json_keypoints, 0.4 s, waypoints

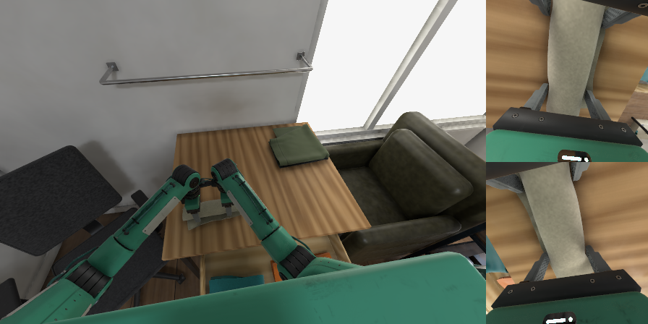R 527 -7 825, -8 0 -100, 100 -1 -8, 75. L 519 119 824, -8 -1 -100, -100 0 8, 75. Base. Head -9 49. Camera 133 -10 1546, 65 -10 -75, -15 -99 0
{"right": {"points": [536.3, -6.8, 945.0, 479.5, -6.6, 829.1, 574.2, -7.1, 821.7]}, "left": {"points": [528.8, 121.1, 943.6, 471.8, 119.6, 827.9, 566.6, 119.3, 820.2]}, "base": [0.0, 0.0, 0.000], "head": [-0.149, 0.851]}

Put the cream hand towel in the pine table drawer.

{"right": {"points": [540.3, -6.9, 943.5, 480.8, -6.7, 829.9, 570.7, -7.2, 818.9]}, "left": {"points": [534.3, 120.6, 942.8, 475.3, 119.7, 828.9, 565.3, 119.5, 818.3]}, "base": [-0.1, 0.0, 0.000], "head": [-0.147, 0.849]}
